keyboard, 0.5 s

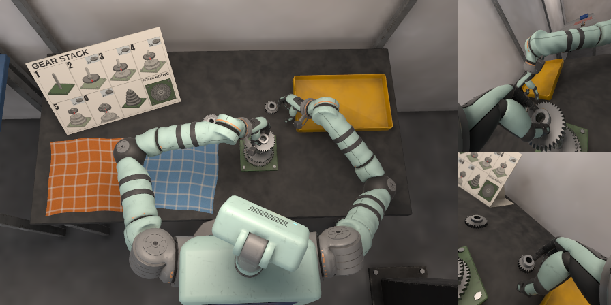R 209 1319 511, -32 94 -14, -39 1 92, 30, tips 13 10 105, 13 68 105, 6 36 62. L 130 1224 391, 27 94 -21, -62 0 -78, 17, tips 13 -17 104, 13 -55 106, 6 -38 52. Base. Camera 1399, 2 96 27, 100 -2 0

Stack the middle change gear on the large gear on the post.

R> d9 f9 w27 e2 x1 L> f48 x15
